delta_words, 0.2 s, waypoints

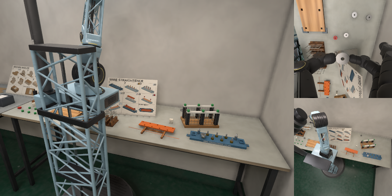R -459 343 1425, -1 100 1, 31 -1 95, 29, tips 0 -28 158, 30 99 175, 0 24 160, -30 95 176. Base. Camera 653, 1 36 93, 100 -2 0

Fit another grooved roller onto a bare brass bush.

R right 53 up 4 near 19 tipaway 0 close 15t500505498i500500500m500492497r500500500 B500500500
